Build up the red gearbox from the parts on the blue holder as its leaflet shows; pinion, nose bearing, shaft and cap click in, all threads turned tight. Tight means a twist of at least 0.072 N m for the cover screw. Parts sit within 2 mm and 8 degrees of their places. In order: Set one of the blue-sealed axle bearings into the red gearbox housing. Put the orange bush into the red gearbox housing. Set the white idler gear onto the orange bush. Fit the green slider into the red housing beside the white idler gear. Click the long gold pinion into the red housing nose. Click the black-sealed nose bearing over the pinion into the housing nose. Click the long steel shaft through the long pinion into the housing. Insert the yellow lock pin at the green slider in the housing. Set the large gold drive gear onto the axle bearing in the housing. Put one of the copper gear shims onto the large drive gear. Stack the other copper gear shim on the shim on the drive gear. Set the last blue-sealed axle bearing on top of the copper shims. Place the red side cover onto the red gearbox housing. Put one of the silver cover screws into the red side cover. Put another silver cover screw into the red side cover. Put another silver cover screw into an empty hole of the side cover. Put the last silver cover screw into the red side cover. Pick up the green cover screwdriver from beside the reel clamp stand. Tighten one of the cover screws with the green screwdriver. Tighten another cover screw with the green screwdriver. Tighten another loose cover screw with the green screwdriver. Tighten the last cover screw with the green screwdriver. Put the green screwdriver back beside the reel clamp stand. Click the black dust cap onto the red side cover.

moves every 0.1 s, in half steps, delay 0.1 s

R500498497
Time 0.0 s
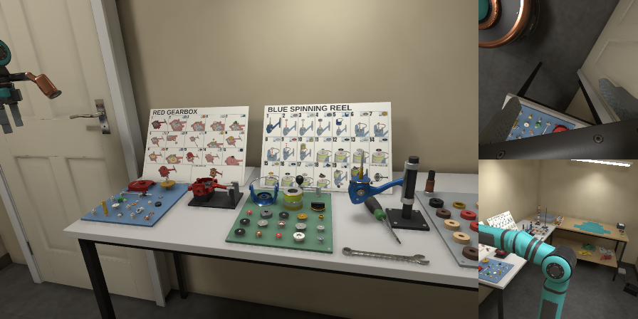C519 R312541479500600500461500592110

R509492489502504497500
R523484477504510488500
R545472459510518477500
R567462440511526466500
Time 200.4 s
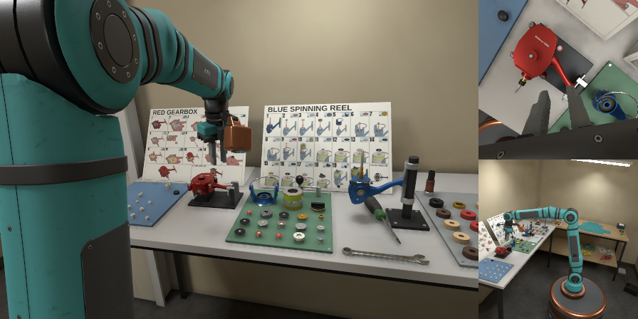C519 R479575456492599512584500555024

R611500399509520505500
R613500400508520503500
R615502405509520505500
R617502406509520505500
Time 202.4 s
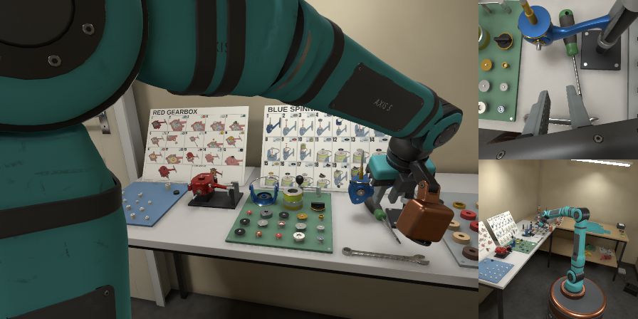C519 R577584399500589546600501498024

R532566515
R521560516
R511540511
hold
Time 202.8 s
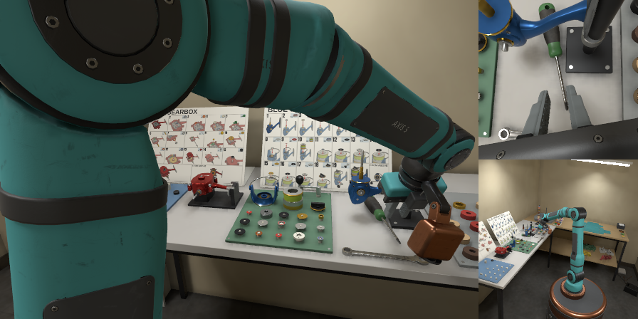C519 R584595401501588547600501496024

hold
hold
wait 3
R494498501
hold
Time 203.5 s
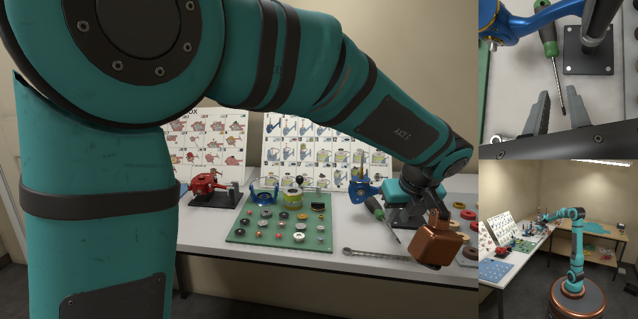C519 R585598402502588547600500496024

hold
hold
hold
R497510498
R497524498
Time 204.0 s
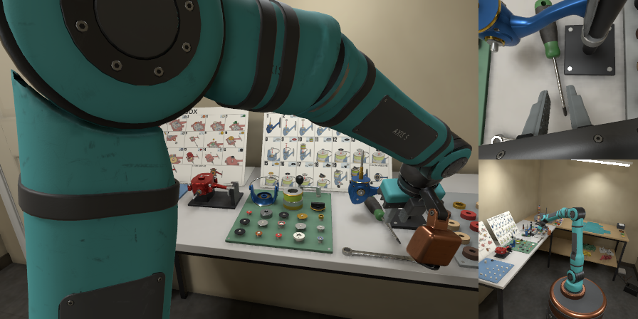C519 R585598402502588547600500496024

R497534498
R498538499
R498538499
R498536499
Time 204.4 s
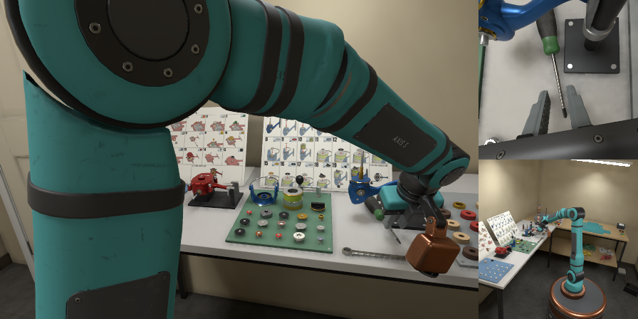C519 R584603402502588547600500496024

R498528499
hold
hold
hold
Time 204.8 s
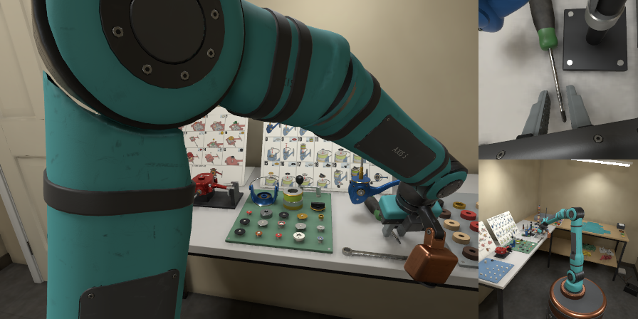C519 R584608402502588547600500496024

R498498499500500500476
hold
hold
hold
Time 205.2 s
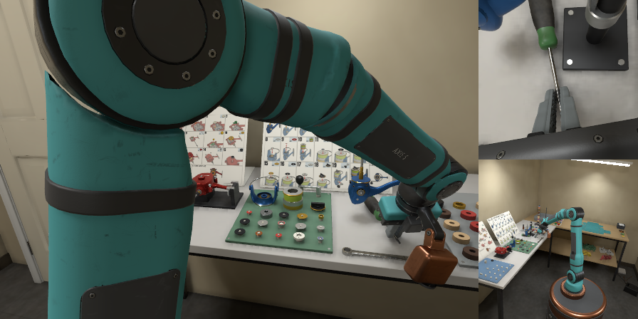C519 R584608402502588547600500496005

hold
hold
R495486491
R492476478
R484474452
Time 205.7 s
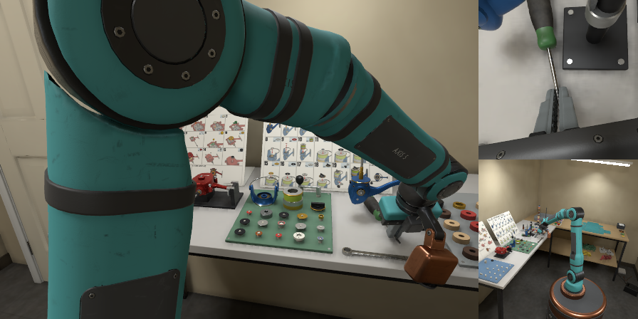C519 R584608401501588547600500496005

R480482428
R473490411
R472494402
R471494401
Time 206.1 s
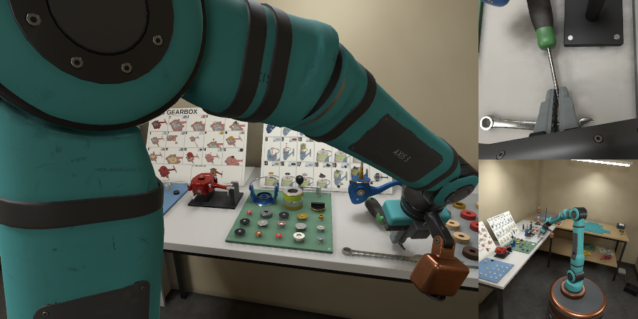C519 R581605390501588547600500496005

R470490398
R470474398
R471454404
R478442424
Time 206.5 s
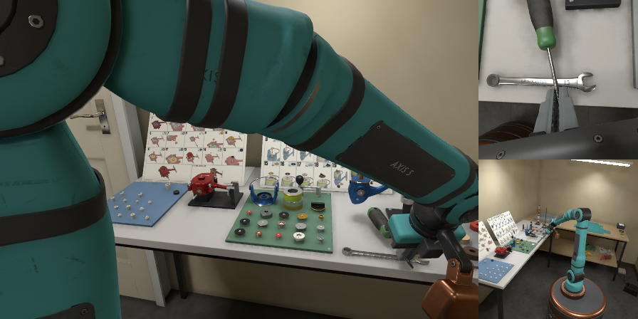C519 R577603374502588547600500496005

R484438449
R491456473
R495472486
hold
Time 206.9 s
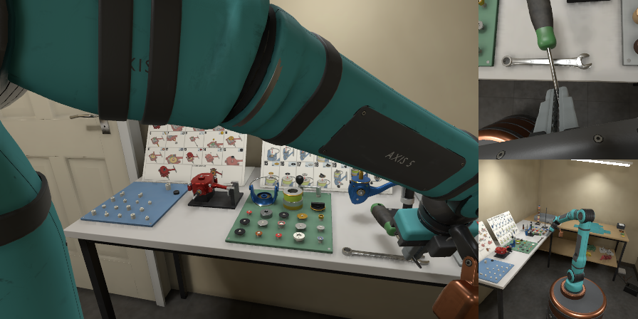C519 R574595366502588547600500496005

hold
hold
hold
R497474500501496498500
R497450500500486500500
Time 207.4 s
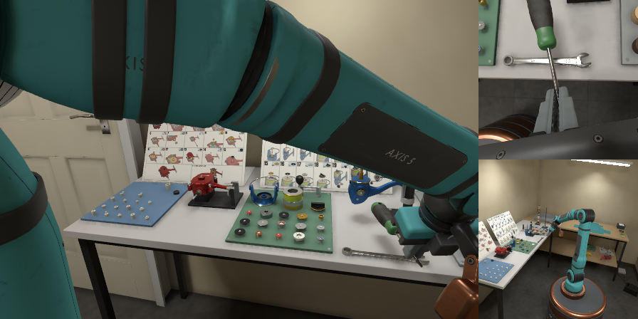C519 R574594366501589547600500496005

R505422504500460500500
R511408511500432500500
R516398522501410498500
R513396533503398500500
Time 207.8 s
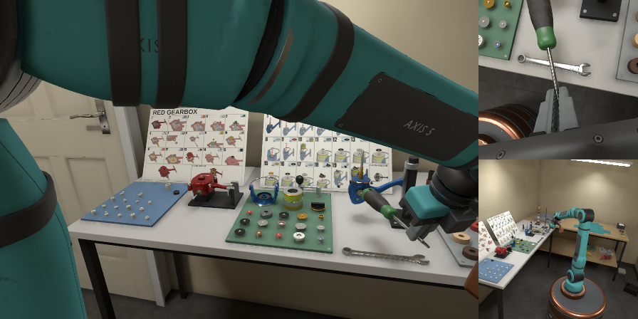C519 R575583367491589545598500520005

R503396545503394500500
R491400557503392500500
R479408570503392500500
R469414579502392501500
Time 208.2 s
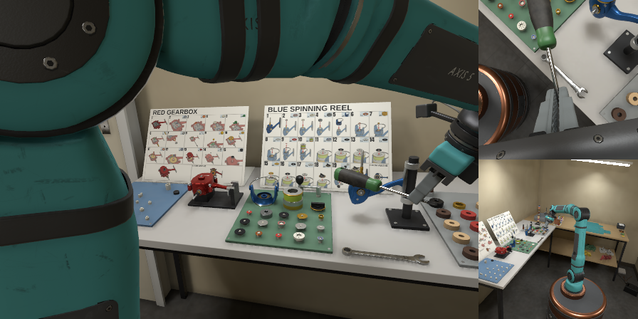C519 R576567374468589533571499570005

R454422588502392501500
R442430597503392502500
R424438603503392502500
R410446605503394502500
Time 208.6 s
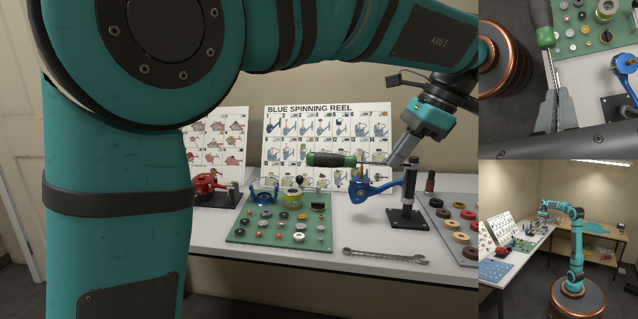C519 R570555389455589510518498598005

R394454607502394501500
R379462606502394501500
R363468604502394501500
R351476600500394503500
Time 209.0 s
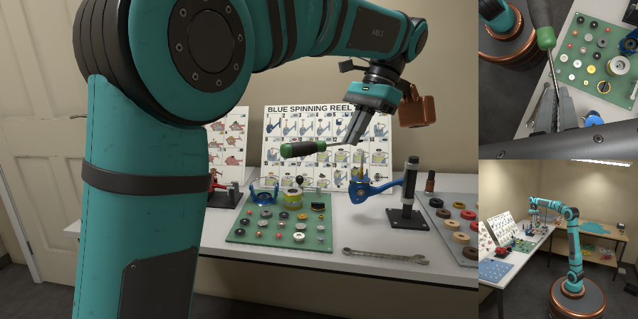C519 R553549406457589483460498592005

R338484594500394503500
R330492588500394503500
R322500579500394503500
R319508569500394503500
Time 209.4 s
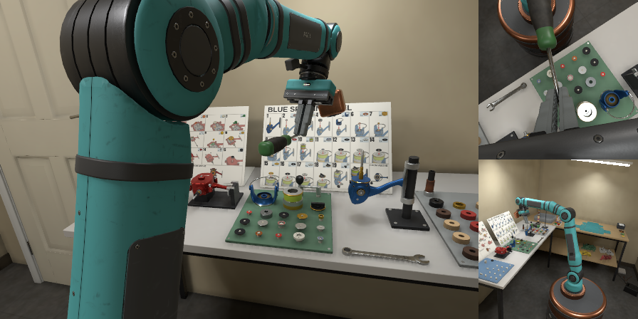C519 R529547421473589462415497553005

R319518557500394503500
R320526545500394503500
R323534532500394503500
R329540521500394503500
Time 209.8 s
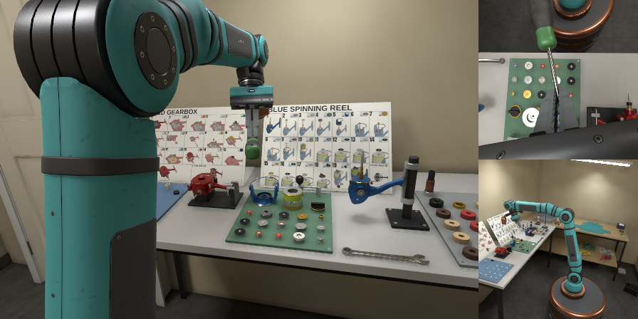C519 R504549430495588453400497504005

R337550507500394503500
R347556498499394502500
R359564486499394502500
R372572479499394502500
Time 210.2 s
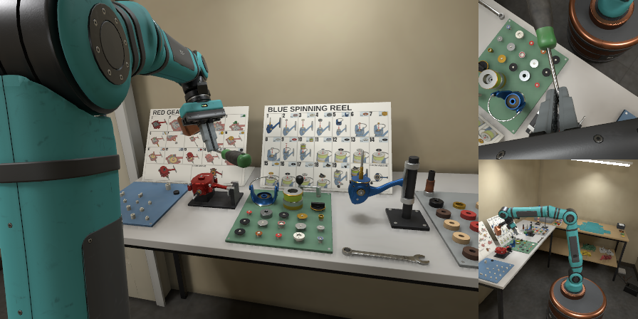C519 R474558433525588460419496441005

R385580471499392502500
R400588465499392502500
R417596460499394502500
R433600456499394502500
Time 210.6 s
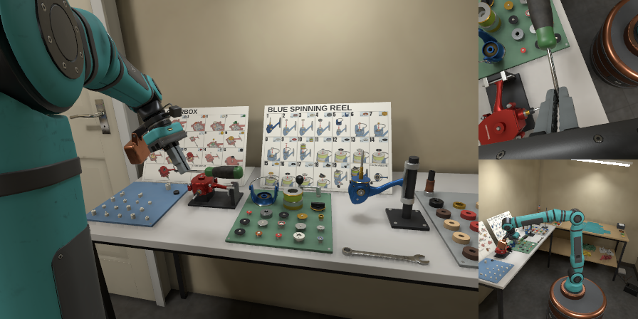C519 R456571429543588480467495406005

R448604452499394502500
R463602453499396502500
R476600459499408502500
R487596467500424500500
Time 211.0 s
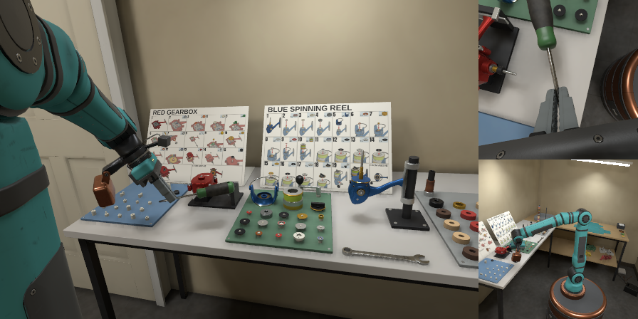C519 R448588422547588506524494403005

R493590479500452500500
R496584489500474500500
R496568495
R498550499
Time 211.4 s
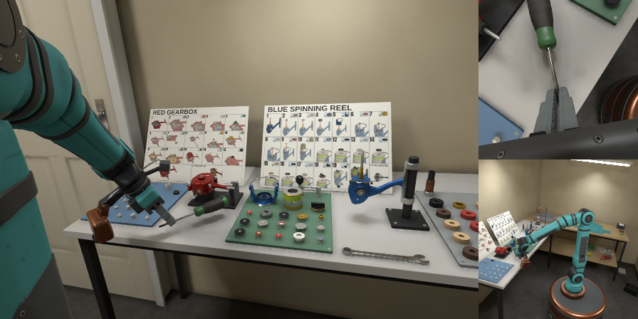C519 R446603420544588518550493413005

R500528497
hold
hold
R501498498
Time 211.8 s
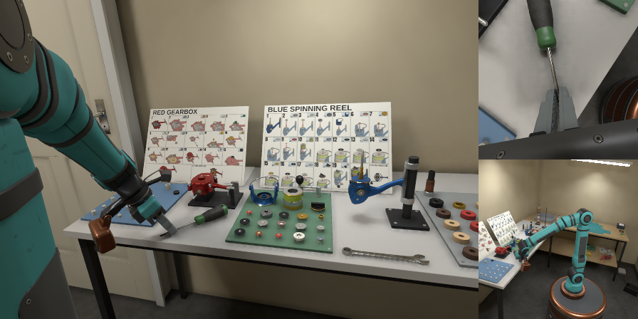C519 R446608419544588519550493414005

hold
hold
hold
hold
R504498498
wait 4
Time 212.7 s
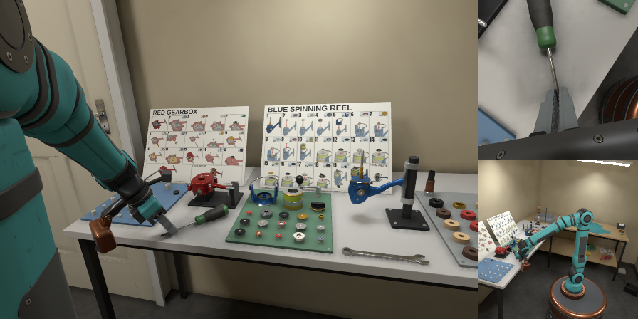C519 R446608420544588519550493414005

R501498498500500500519
hold
hold
hold
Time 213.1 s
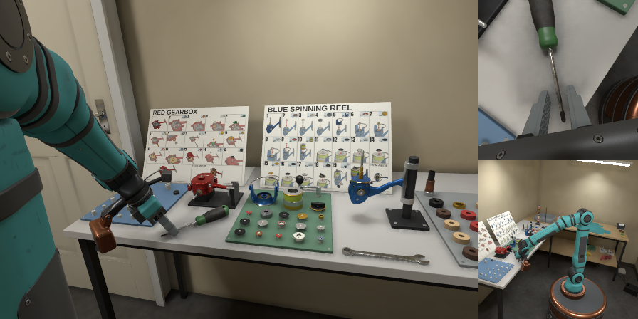C519 R446608419544588518550493414024

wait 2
R501480498
R501458498
R501434498
R503424500499500502500
